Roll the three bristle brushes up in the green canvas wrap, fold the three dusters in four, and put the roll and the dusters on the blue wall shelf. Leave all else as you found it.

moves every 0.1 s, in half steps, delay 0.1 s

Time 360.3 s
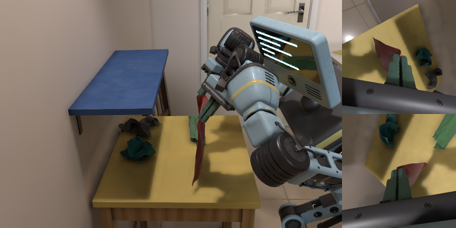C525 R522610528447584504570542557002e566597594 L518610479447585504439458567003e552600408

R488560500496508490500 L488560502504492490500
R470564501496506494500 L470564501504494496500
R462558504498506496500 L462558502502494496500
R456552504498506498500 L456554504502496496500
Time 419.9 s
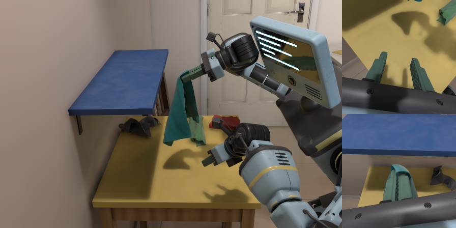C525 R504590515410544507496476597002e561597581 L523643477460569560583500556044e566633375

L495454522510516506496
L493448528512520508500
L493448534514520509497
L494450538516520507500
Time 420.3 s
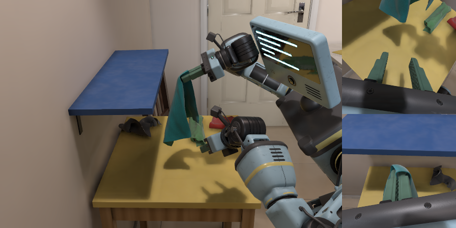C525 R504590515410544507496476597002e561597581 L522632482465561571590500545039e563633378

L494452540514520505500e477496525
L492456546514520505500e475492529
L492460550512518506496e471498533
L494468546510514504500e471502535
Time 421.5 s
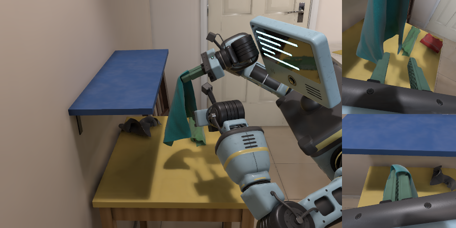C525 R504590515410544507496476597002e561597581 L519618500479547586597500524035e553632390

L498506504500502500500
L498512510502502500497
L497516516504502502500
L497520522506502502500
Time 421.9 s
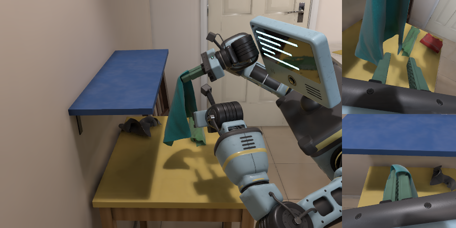C525 R504590515410544507496476597002e561597581 L519620501480546586597500523032e553633391

L495522528508502502500
L493522530508502502500
L491522532506502502500
L493520534506502502500
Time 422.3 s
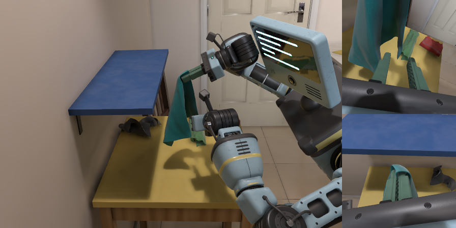C525 R504590515410544507496476597002e561597581 L518625508481541589598500521032e550638395

L493516532
L493510528504502500500
L495506520e492500512
L499504514
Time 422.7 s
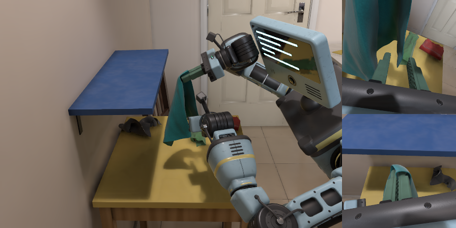C525 R504590515410544507496476597002e561597581 L516628514482538591598499520032e548640399

L498500506
hold
L500502500
hold
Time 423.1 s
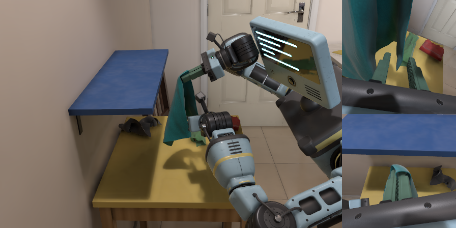C525 R504590515410544507496476597002e561597581 L516628515482538591598500520032e548640399

L500500500
L500498500500500500493
hold
L500500500500500500495
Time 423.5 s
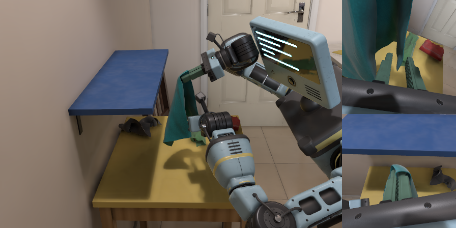C525 R504590515410544507496476597002e561597581 L516628515482538591598499520025e548640399

hold
L500500500500500500493
hold
L500500500500500500495
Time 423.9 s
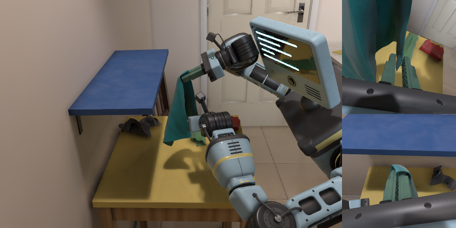C525 R504590515410544507496476597002e561597581 L516628515482538591598499520013e548640399

hold
L500500500500500500497
hold
hold
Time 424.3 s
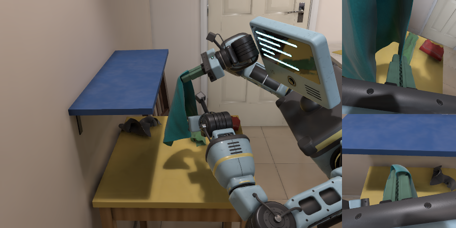C525 R504590515410544507496476597002e561597581 L516628515482538591598499520002e548640399

hold
L500500500500500500497
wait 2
R500500500486506501500 L498500492500498502504
R500500500468514503500 L497498486498498502500
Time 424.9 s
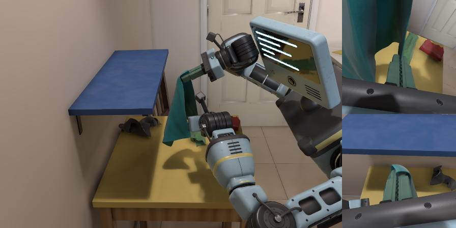C525 R504590515410544507496476597002e561597581 L516628515482538591598500520002e548640399

R500500500448524504500 L497496478496496502500
R500500500432532505500 L495494472496496502500
R500500500420540505500 L495494466494494504500
R498500500412544506500 L492494462492494504500
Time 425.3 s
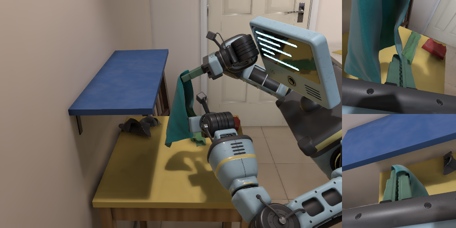C525 R504590515410544506516519597002e558602579 L515627510478540589597502523002e550639395

R500500500406546506500e488522488 L492490462492494504500
R500500502406546508500e492516492 L492490462494494502500
R500500502406546508500e498504498 L495490464492494502500
R500502500406546508500e502496502 L493492464488492504500
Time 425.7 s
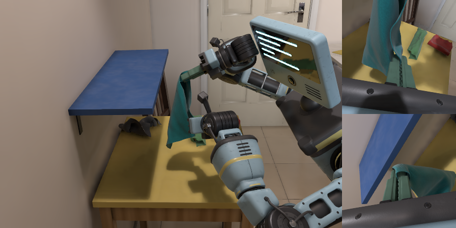C525 R504590515410544507540574553002e556605577 L514625502473544586596506527002e553636390

R500498500408544508500e500500500 L493488464488492504500
R500500500406544506500e498504498 L495488464488492504500
R500502500406544506500e500500502 L493488464488494504500
R500500500408546508500e500500500 L493488466488494504500
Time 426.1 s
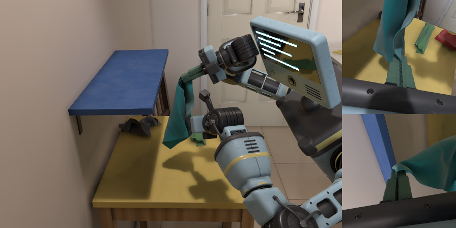C525 R504590515410544507542588480002e556605577 L512623494467550580594512532002e555632387

R500500500410544508500e502496502 L493490470490494502500
R500500498416540505500e506488506 L495490474490494502500
R500498500428534505500e508484508 L495492482492494502500
R500498502444528504500e504492504 L498494488
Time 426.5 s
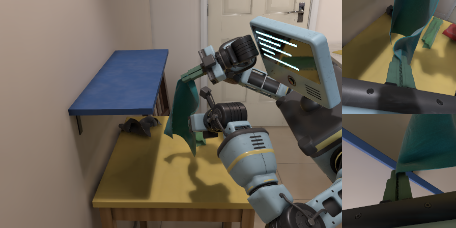C525 R504590515410544507525563426002e556604578 L511621488463555575593516534002e557629385

R500500502468516501500 L498498494
hold
hold
R500500500
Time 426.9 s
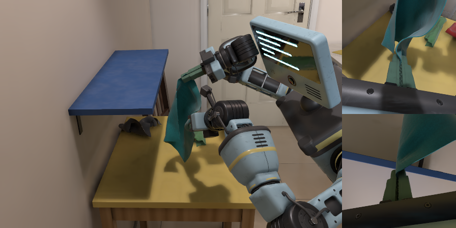C525 R504590515411544507513541410002e557603578 L511620487462556574592517535002e557628385

hold
hold
hold
hold
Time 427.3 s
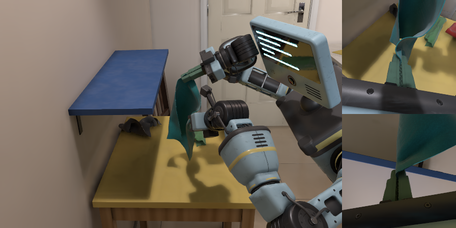C525 R504590515411544507513541410002e557603578 L511620487462556574592517535002e557628385

hold
hold
hold
hold
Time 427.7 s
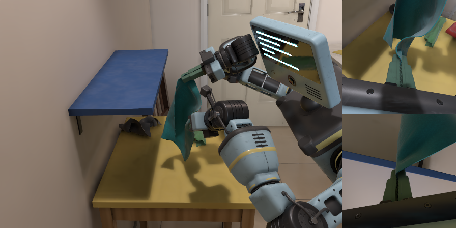C525 R504590515410544507513541410002e557603578 L511620487462556574592517535002e557628385

hold
hold
hold
hold
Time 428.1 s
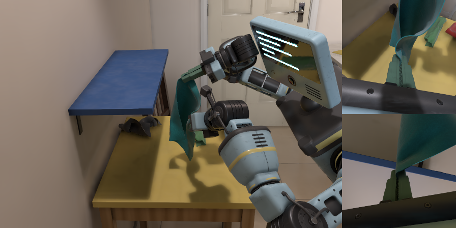C525 R504590515410544507513541410002e557603578 L511620487462556574592517535002e557628385

hold
hold
hold
hold
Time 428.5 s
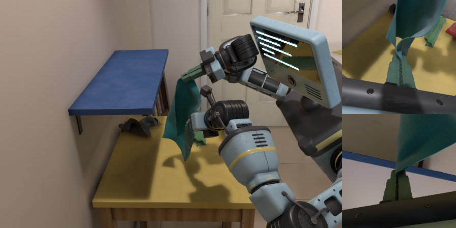C525 R504590515410544507513541410002e557603578 L511620487462556574592517535002e557628385

hold
hold
hold
hold
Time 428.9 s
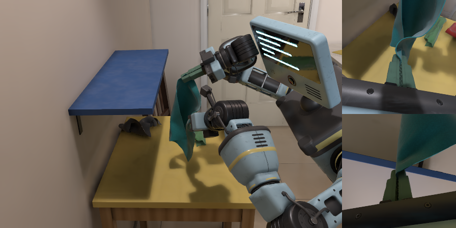C525 R504590515410544507513541410002e557603578 L511620487462556574592517535002e557628385

hold
hold
hold
hold
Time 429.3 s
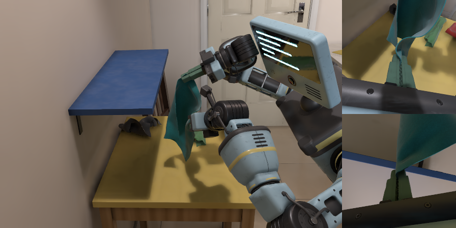C525 R504590515410544507513541410002e557603578 L511620487462556574592517535002e557628385

hold
hold
hold
hold
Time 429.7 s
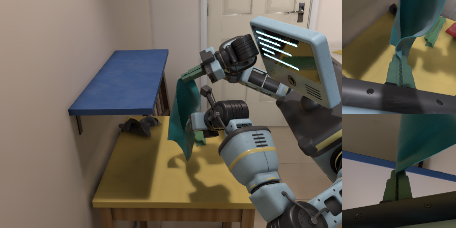C525 R504590515410544507513541410002e557603578 L511620487462556574592517535002e557628385

hold
hold
hold
hold
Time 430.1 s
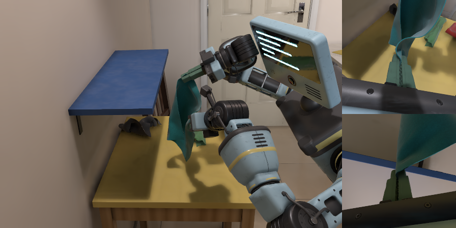C525 R504590515410544507513541410002e557603578 L511620487462556574592517535002e557628385

hold
hold
hold
hold
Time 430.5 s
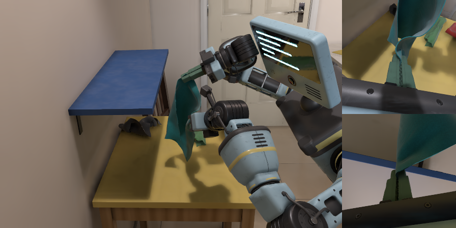C525 R504590515410544507513541410002e557603578 L511620487462556574592517535002e557628385

hold
hold
hold
hold
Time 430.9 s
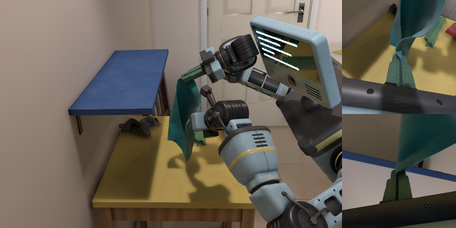C525 R504590515410544507513541410002e557603578 L511620487462556574592517535002e557628385

hold
hold
hold
hold
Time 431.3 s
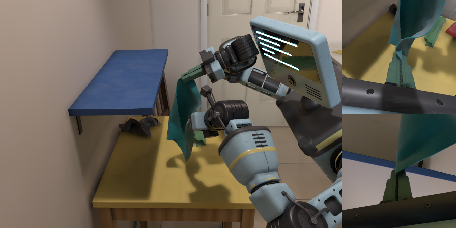C525 R504590515410544507513541410002e557603578 L511620487462556574592517535002e557628385

hold
hold
R502502502494504498500 L500498498496498502500
R502506504490506496500 L500496496494496502500
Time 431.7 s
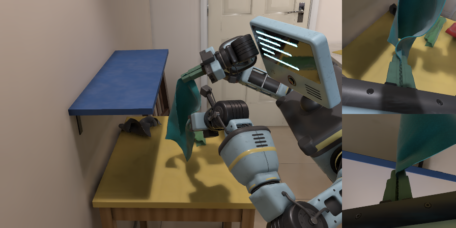C525 R504590515411544507513541410002e557603578 L511620487462556573592517535002e557628385

R504508508484510495500e504494508 L500492496490496502500
R504510510480512495500e509488514 L498492494488494502500
R506510512476514493500e504494508 L498490494486492505500
R506514512474516491500e498506504 L498490494484492505500
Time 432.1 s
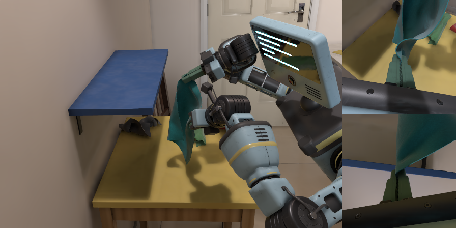C525 R505592517413548508507529404002e558602580 L510619486458561567590522537002e556624387

R509514514474516489500e500504508 L500488494482492505500
R509516514474516489500e507494514 L500488494482492505500
R506514512474518491500e511486516 L498488494484492505500
R506514510472518491500e509490516 L498490494484492505500
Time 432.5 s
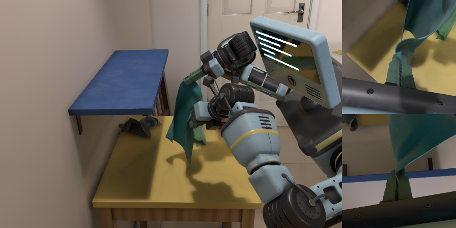C525 R507595520418556508496509400002e559601582 L510616485452567557587530539002e555618390

R508516510472516489500e505500516 L498492494484492503500
R506516512474516489500e503504514 L500490496484492503500
R506516510476518491500e507496514 L500490496482490503500
R506514510476520491500e504498510 L498490494482490503500
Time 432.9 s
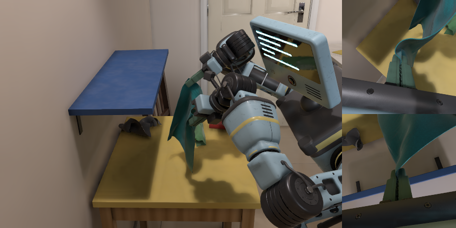C525 R508598522422563506485492401002e559601584 L510614484448571547585535540002e555614393

R508516510476522491500e500504506 L500490496484490503500
R506518510478522489500e502500506 L498492498484490501500
R506516510478522489500e506492508 L500492498484490499500
R506516510478524491500e504496508 L500492498484490501500
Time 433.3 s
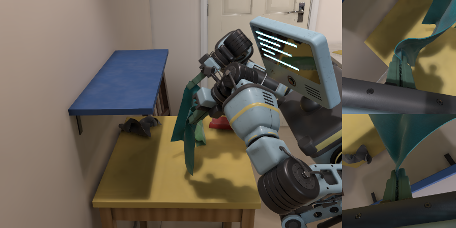C525 R509601524428569507469476408002e560601586 L509612483444575534581542541002e554608398

R506516510478524491500e504496508 L500492500482488501500
R506518508478522491500e506494510 L498492500482488501500
R506516510478522491500e504500512 L498492500484490499500
R508518508478522491500e500506508 L500494500484490499500
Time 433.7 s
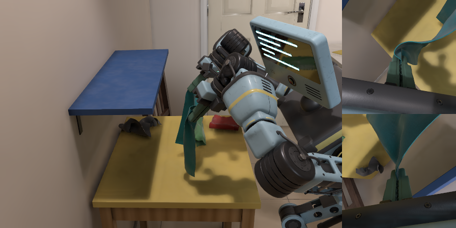C525 R511605526435575507450463422002e561600589 L509611483442579518578548542002e553600405

R506516506480520491500 L500494502486490501500
R504514506484516493500 L500494502488492500500
R502510504488512494500 L500496500490496500500
R502506502492508496500 L500498500494496500500
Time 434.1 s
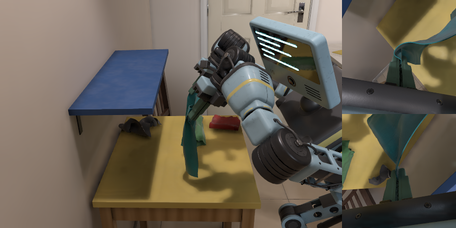C525 R512608527439579505439457434002e561602590 L509609483441581507575551542002e553597410

hold
R500500502500502498500
hold
R500500500500500500500
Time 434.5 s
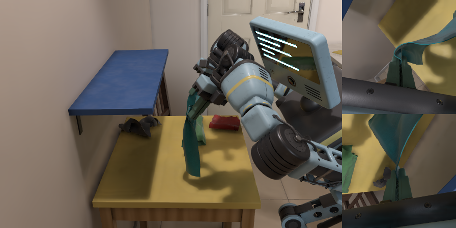C525 R512609528442581504435456438002e561602590 L509609483441581504575552542002e553596411

hold
hold
hold
R502500500
R506502500498502498500 L504502498498502498500
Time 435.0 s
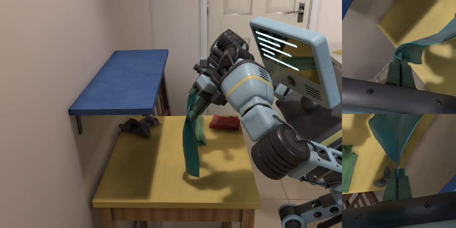C525 R512609528441581504435456438002e561603590 L509609483441581504575552542002e553596411

R510502502496506498500e506490506 L508502496
R514500503494510496500e510486510 L514500493498502496500
R520500505492510494500e510484508 L520500491498504494500
R520502505492512492500e506492504 L520502491496504492500
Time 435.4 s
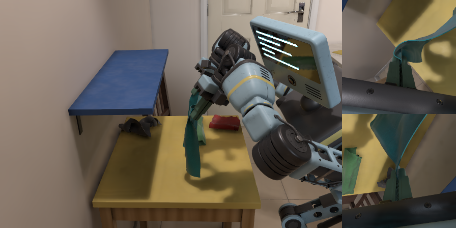C525 R516609528444583504430456444002e563600592 L512609481444583504577551539002e554596410

R520500505492512492500e504496504 L520502491496504492500
R522502505492512492500 L520502491498504492500
R522500505492512494500 L520500491498504492500
R516502503494508494500 L516500493
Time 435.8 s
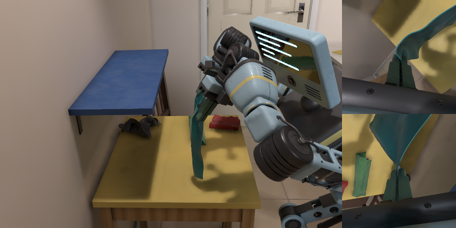C525 R520610529448585504424456453002e563600593 L516610480449586504581547536002e554596409

R510502502496506496500e508490506 L510500496498502496500
hold
L502500498
R500500500
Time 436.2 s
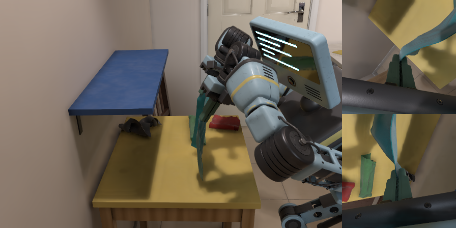C525 R521610530450586504422456456002e564599594 L518610479450587504582546534002e554596408

hold
hold
hold
hold
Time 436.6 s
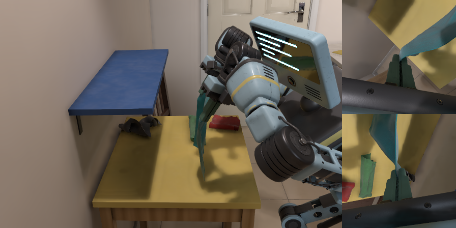C525 R521610530450586504422456456002e564599594 L518610479450587503582546534002e554596408

hold
hold
hold
hold
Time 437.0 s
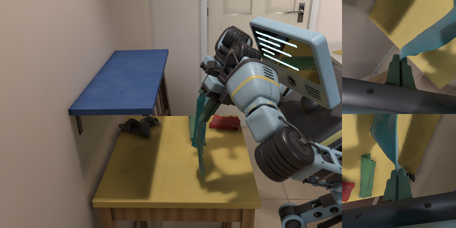C525 R521610530450586504422456456002e564599594 L518610479450587503582546534002e554596408

hold
hold
hold
hold
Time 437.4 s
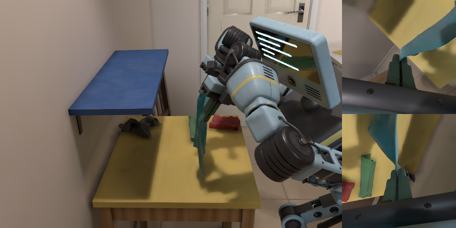C525 R521610530450586504422456456002e564599594 L518610479450587503582546534002e554596408

hold
hold
hold
hold
